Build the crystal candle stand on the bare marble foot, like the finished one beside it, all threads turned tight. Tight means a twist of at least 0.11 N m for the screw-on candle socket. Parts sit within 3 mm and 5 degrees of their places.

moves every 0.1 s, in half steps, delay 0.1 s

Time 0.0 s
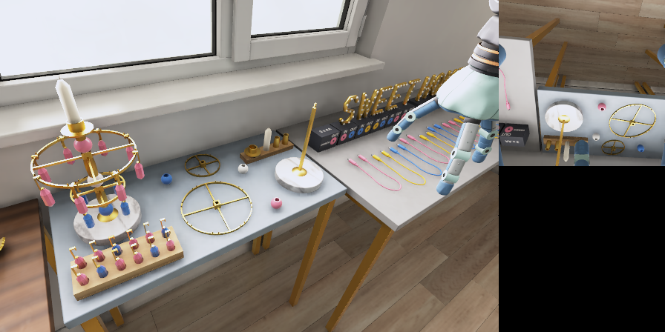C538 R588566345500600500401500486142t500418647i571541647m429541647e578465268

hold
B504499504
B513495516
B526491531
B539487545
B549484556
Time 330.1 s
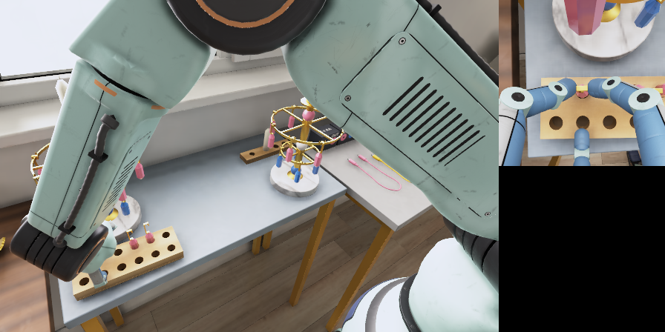C538 R435624335471580553595530507043t500486647i512507647m449530647e503503307

Rt500502500i499498500
Rt500503500i498497500
Ri498497500
Ri498497499
Rt500502499i498496498
Ri499497498
R500498500t500501498
R500490500
R502476501500502500500
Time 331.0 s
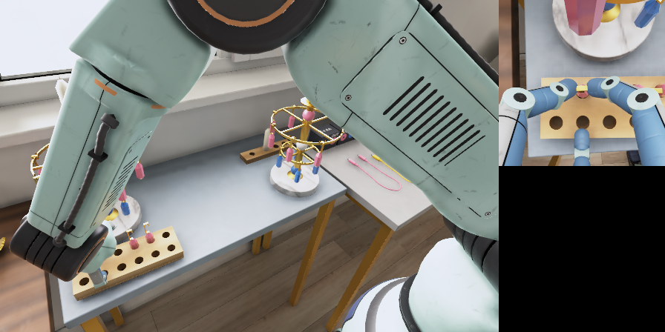C538 R435623334471580553595530507042t500486646i512506647m449530647e504502307

R511454502498508499500
R524436507498516496500
R547422513496532492500
R567416519492546490500
R578414524491552489500
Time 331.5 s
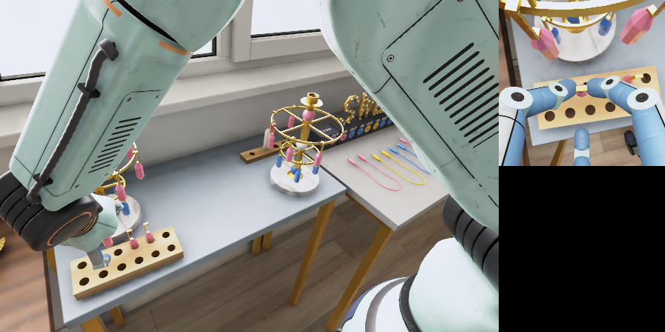C538 R446605337487583554595525484042t500486646i512506647m449530647e513491307

R582418532490552490500
R584424543490552493500
R586432555492550494500
R586440566493546495500
R586450576496542499500
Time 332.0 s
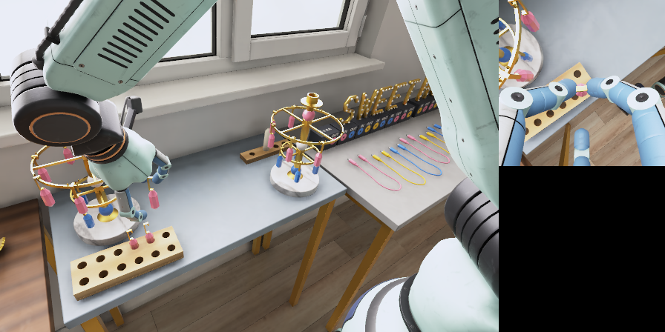C538 R469586349514587546580518442042t500486646i512506647m449530647e529479314

R586458583496540502500
R584464587499538502500
R581466587501538503500
R581464587501536503500
R582464586501536503500
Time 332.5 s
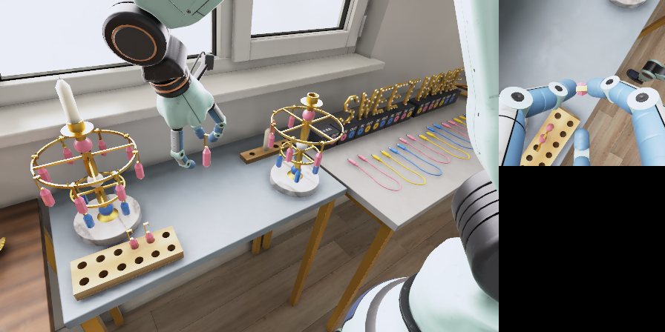C538 R492576372526589537554518418042t500486646i512506647m449530647e542473321

R584464587501536503500
R584464587501536503500
R582466586501536503500
R582466586502536504500
R584464587503536502500
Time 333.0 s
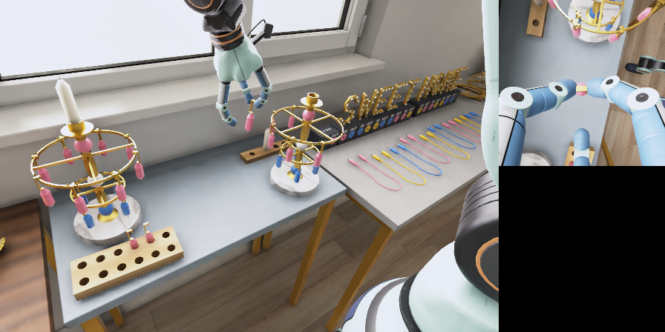C538 R514566395533591526522520404042t500486646i512506647m449530647e552471327

R584464587502536501500
R582466586502534501500
R582466586503534502500
R580466584503536502500
R583466584503536502500
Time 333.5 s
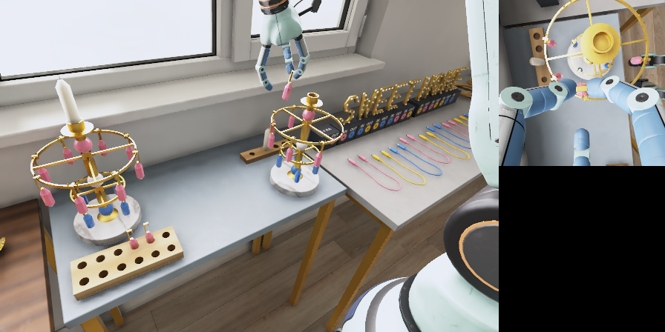C538 R537557418538591515488521403042t500486646i512506647m449530647e556475338

R585468585503536502500
R585480585504540501500
R583500584503548495500
R568544566501556488500
R550586547498560482500
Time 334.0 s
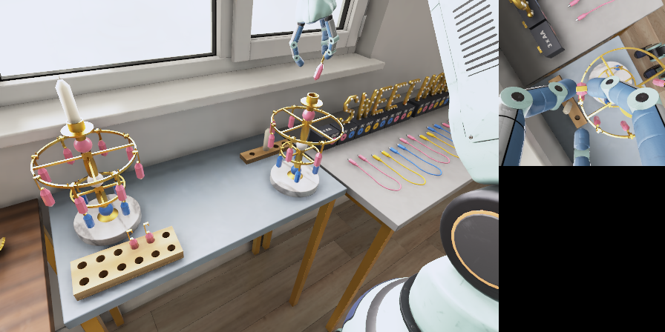C538 R558555439542591499449523417042t500486646i512506647m449530647e558488358

R526610523495556479500
R509616504492548480500
R502606494492540483500
R500586493493532485500
R501556496494520491500
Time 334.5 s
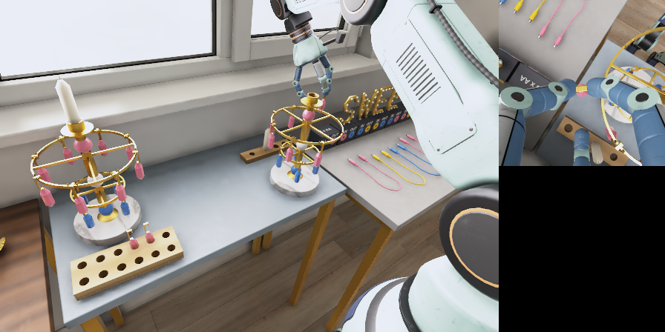C538 R562583441551581473423530443042t500486646i512506647m449530647e554514377

R499534497497512498500
R501516498498506499500
R501508498
hold
hold
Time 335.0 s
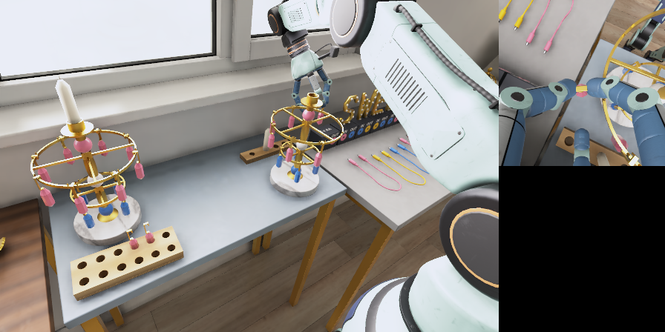C538 R562588440551580468421530447042t500486646i512506647m449530647e554520379

hold
R495500494500504500500
R491500489500508500500
R487500484500512500500
R484500481499512502500
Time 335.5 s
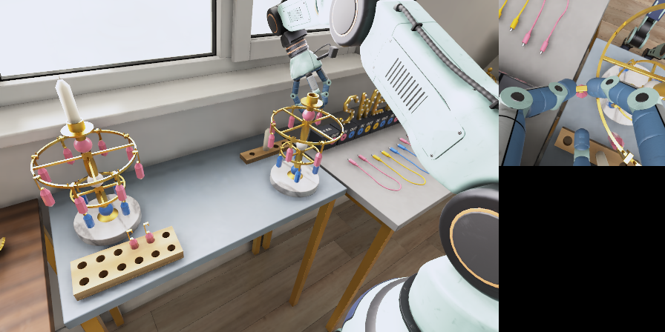C538 R560588438550580466418530451042t500486646i512506647m449530647e554519379

R487508486499508502500
R495516494
R499518497500502500500
R501514498
R500508500
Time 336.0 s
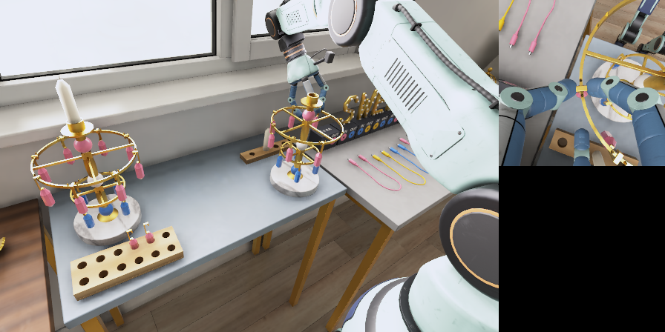C538 R559591436548580464416530455042t500486646i512506647m449530647e553519379

hold
hold
hold
Rt500497499i503501500
hold
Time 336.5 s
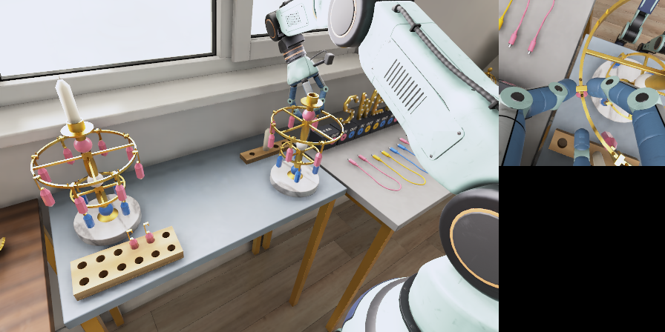C538 R559591436548580464416530455043t500485646i513506647m449530647e553520379

Rt500497499i503502500
Rt500497501i503502500
Ri502502500
hold
Ri500501500
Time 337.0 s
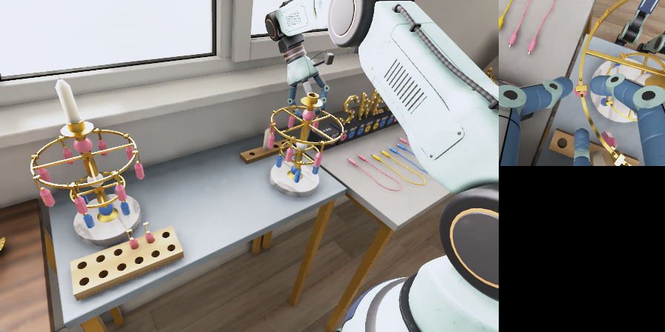C538 R559591436548580464416530455049t500481646i517509647m449530647e553520379

hold
hold
hold
hold
hold
